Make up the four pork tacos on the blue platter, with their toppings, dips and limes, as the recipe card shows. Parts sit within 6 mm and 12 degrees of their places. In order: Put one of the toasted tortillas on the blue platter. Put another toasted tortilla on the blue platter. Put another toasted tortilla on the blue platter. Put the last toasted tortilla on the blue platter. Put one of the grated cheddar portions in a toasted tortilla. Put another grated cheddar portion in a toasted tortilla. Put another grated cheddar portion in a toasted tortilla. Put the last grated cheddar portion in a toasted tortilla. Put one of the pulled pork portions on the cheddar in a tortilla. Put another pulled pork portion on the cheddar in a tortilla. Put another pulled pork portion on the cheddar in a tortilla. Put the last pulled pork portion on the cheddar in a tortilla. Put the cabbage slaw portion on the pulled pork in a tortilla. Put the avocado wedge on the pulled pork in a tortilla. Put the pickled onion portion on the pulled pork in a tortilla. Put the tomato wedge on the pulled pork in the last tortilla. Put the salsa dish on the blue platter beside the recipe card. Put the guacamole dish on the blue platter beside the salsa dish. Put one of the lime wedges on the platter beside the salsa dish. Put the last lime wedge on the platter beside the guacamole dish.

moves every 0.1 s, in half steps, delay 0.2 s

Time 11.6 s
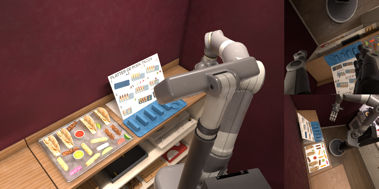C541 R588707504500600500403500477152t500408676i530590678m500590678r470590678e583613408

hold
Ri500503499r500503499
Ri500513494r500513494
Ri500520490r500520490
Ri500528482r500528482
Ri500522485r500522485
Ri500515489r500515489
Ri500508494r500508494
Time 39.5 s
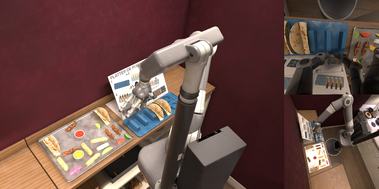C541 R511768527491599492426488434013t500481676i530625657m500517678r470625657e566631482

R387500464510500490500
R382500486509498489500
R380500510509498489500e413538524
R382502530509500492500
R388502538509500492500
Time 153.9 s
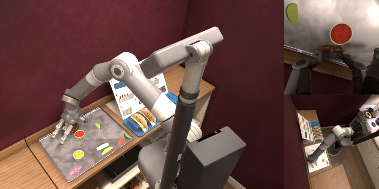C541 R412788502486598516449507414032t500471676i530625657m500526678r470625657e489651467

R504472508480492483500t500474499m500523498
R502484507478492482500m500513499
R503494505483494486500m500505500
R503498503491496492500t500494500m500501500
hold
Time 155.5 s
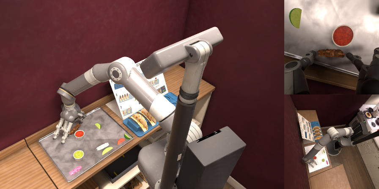C541 R414792503501600499451499413096t500439676i530625657m500559678r470625657e487663476

hold
Rt500507500m500494500
hold
Rt500506500
Rm500494500
hold
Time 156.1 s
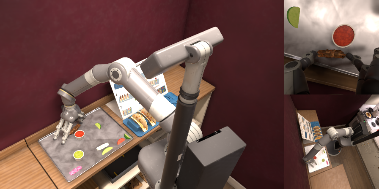C541 R414793503500600499451499413094t500440676i530625657m500557678r470625657e487663476

Rt500498500m500494500
hold
Rt500501500m500499500
Rt500504500i500498502m500495500r500498501
Rt500507500i500493506m500490500r500495505
Rt500509500m500487500r500493506
Ri500493506r500492506
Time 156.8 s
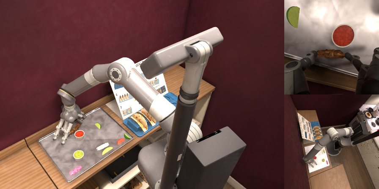C541 R413793503500600499451499413087t500443676i530624657m500553677r470623658e487663476

Rt500510500i500492506m500487499r500492506
Ri500492506m500487499r500492506
Ri500492506r500492505
Ri500492505m500487499r500492505
Ri500492505r500492505
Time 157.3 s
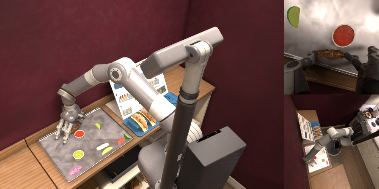C541 R414793503500600499451499413082t500444676i530614666m500550678r470614666e487663476

R503498500t500508500m500489500r500492505
R501486498t500507500i500494503m500490500r500492505
R500464500m500491500r500493503
R500438500t500505500i500498501m500493500r500498501
R508426499498512499500r500502499
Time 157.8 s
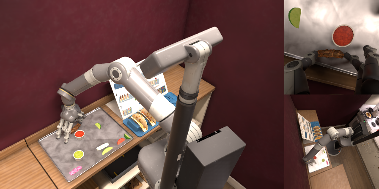C541 R414791503500600499451499413082t500445676i530602673m500550678r470600674e487662475

R524426496498534499500i500502499r500505497
R540442492501556498500t500504500i500502498r500504497
R557464488501576498500
R567482485500590500500
R571492486500596500500i500502499r500502499
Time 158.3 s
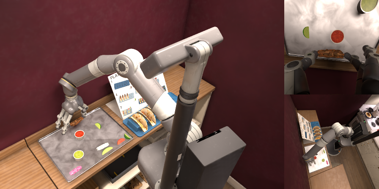C541 R420773501500600499426500432082t500445676i530602673m500551678r470602672e494649471

R571498486498596499500
R570500485498594499500
R570500485501594498500
R570498485501596498500
R570498485500596500500
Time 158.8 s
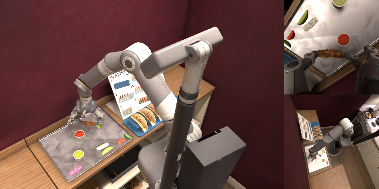C541 R439772498499600500401499517083t500445676i530605671m500551678r470605671e501636461

R571498486498596499500
R571500486498594499500
R570500485501594498500
R568500486501596498500e509480461
R569498489500596500500e508484465
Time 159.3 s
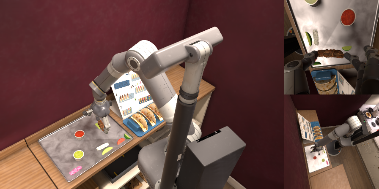C541 R459772494499600501454499589083t500445676i530605671m500551678r470605671e506628451

R568500494498594499500
R566500502500594497500
R562500513501594498500
R560500521501594498500
R557498532501594498500
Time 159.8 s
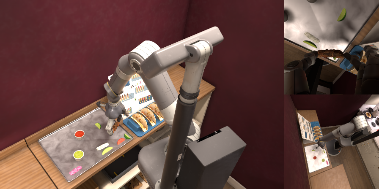C541 R477771493501600501544499590083t500445676i530605671m500551678r470605671e509624442

R555500540500596500500
R554500545500596500500
R554500547500594497500
R553500549501594498500
R553502549501594498500
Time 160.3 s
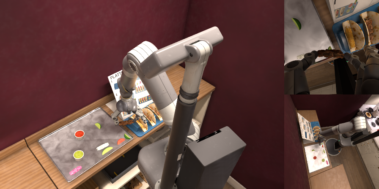C541 R492771501501600500596499528083t500445676i530605671m500551678r470605671e508624443

R553504546501590498500
R548506542501582498500
R536510535503566500500
R525512523503546500500
R515510513501526498500
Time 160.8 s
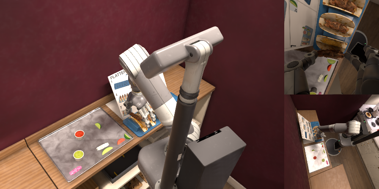C541 R506772514502600499583498444083t500445676i530605671m500551678r470605671e500631447

R506506505
hold
R501500498500500500500
R501498498
hold
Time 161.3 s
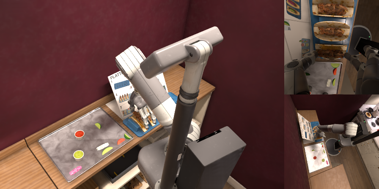C541 R509774518502600500567498426083t500445676i530605671m500551678r470605671e497634450

hold
hold
R497518500499500502500
R497536500
R499546502500500503500
R500548500
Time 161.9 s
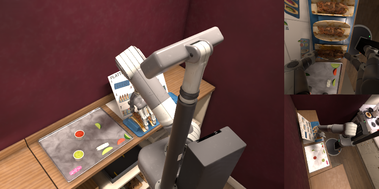C541 R509777517501600499567498426083t500445676i530605671m500551678r470605671e497635451

R501536498
R500522500
R500510500
hold
R500500500
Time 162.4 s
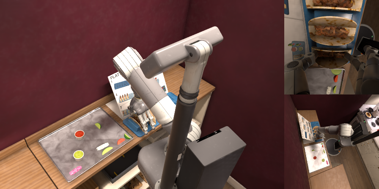C541 R509786517500600499567499426083t500445676i530605671m500551678r470605671e494640458

hold
Rt500504500m500494499
Rt500501500m500498500
Rt500499500m500501500
Rt500498500m500502500
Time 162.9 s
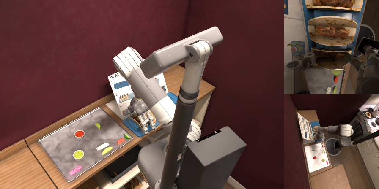C541 R509787517500600499567499426083t500445676i530605671m500551678r470605671e494640458

Rt500496500m500503500
Rt500496500m500504500
Rt500496500
Rt500499500i500507496m500503500r500507496
R500498500i500513492m500502500r500512492
R500486500i500514490r500516489
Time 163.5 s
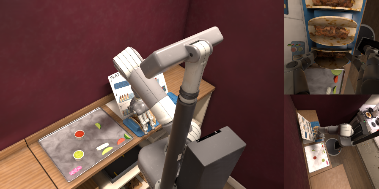C541 R509787517500600499567499426092t500440676i530605671m500556678r470605671e494640458

R498472499i500512491
R494458492500494500500i500508493r500508494
R483450483500484500500i500506495r500505496
R457462461498464499500
R432480441498444499500
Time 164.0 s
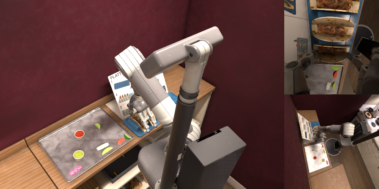C541 R508780516500600499570500428093t500441676i530622659m500557678r470622659e496637454

R415494427500430500500r500501499
R409498422500426500500
R410500420500426500500
R410500420500424500500
R410500420500424500500
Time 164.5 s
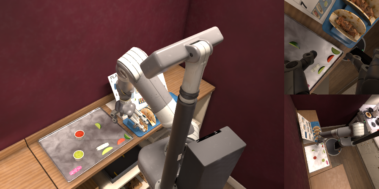C541 R487775499501600500598499479093t500441676i530624657m500557678r470624657e499629440

R412502422499426502500
R419510428499434502500
R432518441499444502500
R457526461499464502500
R480528483499486502500
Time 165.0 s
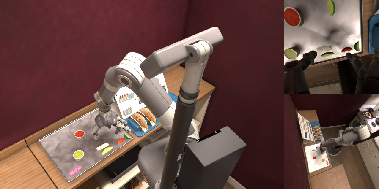C541 R466776479501600501591499541093t500441676i530624657m500557678r470625657e499628430

R495518496499496502500
hold
hold
R502500501500502500500
hold
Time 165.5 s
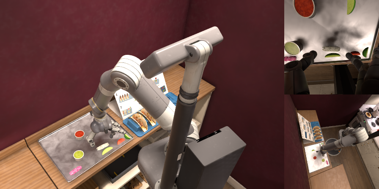C541 R460782474501600500582499557093t500441676i530624657m500557678r470625657e495631430

R500500500
hold
hold
R500506500t500504500m500496500
R501514498m500495500
R501516498502502501500t500504500
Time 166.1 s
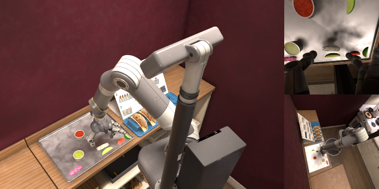C541 R460782474501600500583499556093t500441676i530624657m500557678r470625657e495631430

R501516498t500503500m500495500
R501516498500500500500t500504500m500495500
R502518501t500504500
R500522503t500504500
R500526500i500499501m500496500r500499501
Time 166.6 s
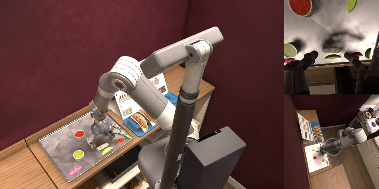C541 R460785473500600501583499556084t500444676i530624657m500551678r470625657e492633431

R500526500t500502500i500501500m500499500r500501500
R500522500t500503500i500499501m500496500r500499501
R500512500t500501500i500500499m500501500r500500499
hold
Ri500503497m500502500r500503497
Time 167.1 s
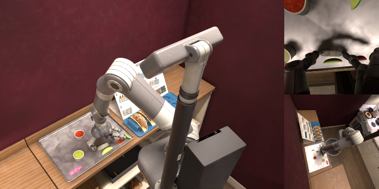C541 R460792474501600500583499556075t500449676i530625657m500547678r470625657e488637434

Ri500503497r500503497
Rt500504500i500505496m500496500r500504496
Rt500505500m500495500
hold
Rt500505500m500495500
Rt500505500m500495500
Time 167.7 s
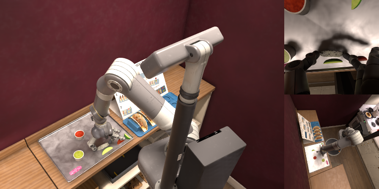C541 R460792474500600501583499556073t500450676i530622660m500546678r470620661e488637434

Rt500505500m500495500
Rt500505500
Rt500502500m500498500
Rt500505499i500499500m500493499r500503497
Ri500496503m500492499r500500499
Rt500506499i500495504r500499501
Ri500497502m500492499r500499501
hold
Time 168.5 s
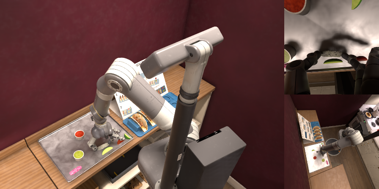C541 R460792474500600500583500556065t500454676i530619662m500542678r470618663e489637434

hold
R500492500i500503498r500499501
R502476501
R502452501i500503498r500498501
R503434503r500498501
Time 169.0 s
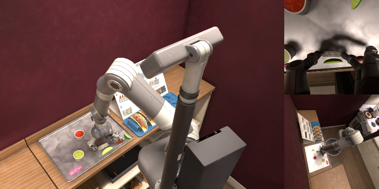C541 R460792474500600500583499556064t500455676i530611668m500542678r470616664e489637434

R518428515500508500500i500499500r500498501
R540432533500518500500r500495503
R564452558500528500500r500493504
R582472576500538497500i500495503r500493504
R592488584500542497500i500493504r500494504
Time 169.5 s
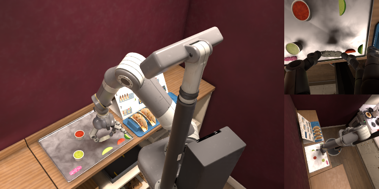C541 R464775477500600501586500551063t500455676i530612667m500541678r470613667e500627430

R595496586500544500500
R596500585500544500500i500494503m500493499
R596500585501544498500
R593500585501544498500
R592500584500542500500
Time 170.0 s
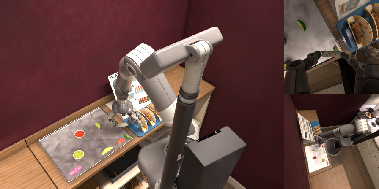C541 R486771497500600500598500518063t500455676i530606670m500541678r470605672e506625440

R594500583500542500500
R596500585501542498500
R593500585501542498500
R592500584501544498500
R594502583500544500500
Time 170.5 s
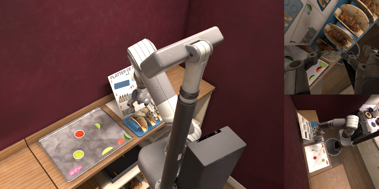C541 R514771523500600500596500472063t500455676i530603672m500541678r470604672e507630457

R593504582500542500500
R586506579501538498500
R576508568501534498500
R556510549503526500500
R533510530503516500500
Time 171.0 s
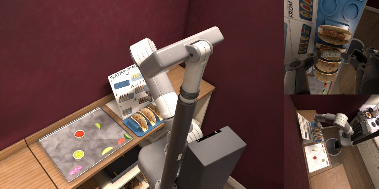C541 R540772546501600499577499437063t500455676i530603672m500541678r470604672e509640476

R513506513
R503502503
R500500500
hold
hold
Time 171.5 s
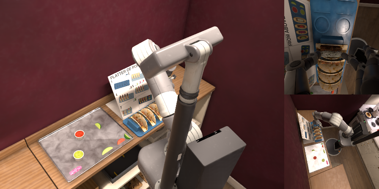C541 R548774553501600499568499427063t500455676i530603672m500541678r470604672e511645484

R500512500
R501524498499502502500
R503530500
R502528501500500500500
R498522499
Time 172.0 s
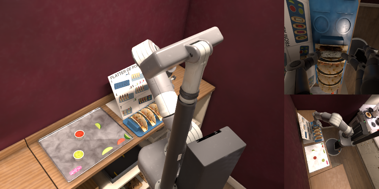C541 R548777553500600499568499426063t500455676i530603672m500541678r470604672e511647485

R498516499
hold
hold
R500500500
hold
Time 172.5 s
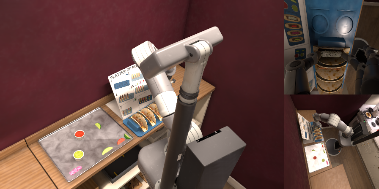C541 R548782553500600499568499426063t500455676i530603672m500541678r470604672e511650488

Rt500504500m500494500
Rt500501500m500498500
Rt500499500m500501500
Rt500498500m500502500
Rt500496500m500503500
Rt500495500m500504500
Rt500496500
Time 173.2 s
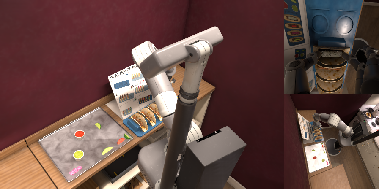C541 R548783553500600499568499426066t500453676i530603672m500543678r470604672e511650488

Rt500498500i500508495m500503500r500508495
Ri500514491m500502500r500514491
Ri500517489m500502500r500515490
R500498500i500513491r500512491
R498486499i500508494r500507494
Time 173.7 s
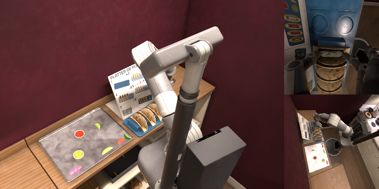C541 R548782553500600499568499426074t500450676i530612666m500547678r470614666e511650488

R494472492500496500500i500504496r500505495
R476458472500486500500i500503497r500503497
R454454452500474500500r500505496
R434466430500464500500r500503497
R421480414500456500500r500505496
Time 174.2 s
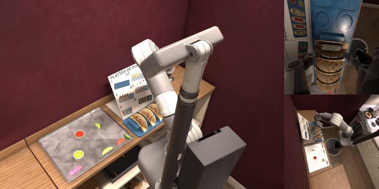C541 R545775549500600500573500432075t500450676i530624658m500548678r470620661e511645483

R415492409498452499500r500502498
R413498407497452500500
R413500407497452500500
R415500409500454500500
R415500409500454500500
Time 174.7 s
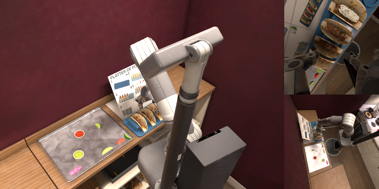C541 R525772528500600500593500464075t500450676i530624657m500548678r470625657e509631462

R415500409497452500500
R415500409497452500500
R415500409499452502500
R414500406499452502500
R415504409499452502500
